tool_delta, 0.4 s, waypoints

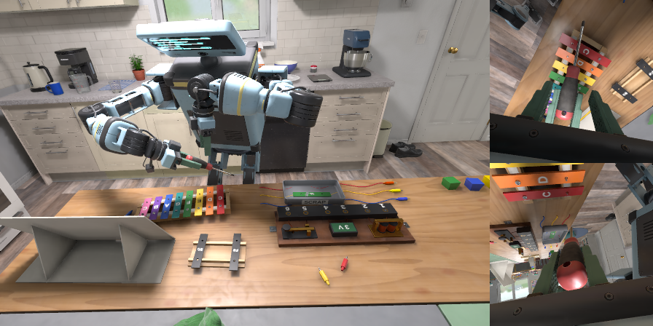R -194 445 725, 77 57 29, -35 -1 94, 32. L -157 395 740, -8 100 -3, 36 0 -93, 54. Base. Camera 637, -3 53 85, 100 5 0

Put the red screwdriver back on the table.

R500500500500500500468 L501502571499499502500 B500500500
